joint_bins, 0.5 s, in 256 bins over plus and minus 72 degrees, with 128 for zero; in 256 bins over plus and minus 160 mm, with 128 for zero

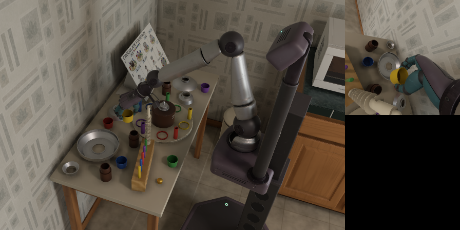R joints 18 26 34 104 0 16 -47, 573 129 245, 20 -16 -97, 64 77 0, 44, tips 15 16 124, 24 76 125, 6 75 125, -10 43 56, -22 42 51. Torso joints 679. Base. Camera -116 1192 1398, 30 -68 -67, -89 -46 7

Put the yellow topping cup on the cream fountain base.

178 135 155 142 132 126 97 79 128 128 128 128 128 128 128 128 128 128 128 128 128 128 128 128 128 128 128
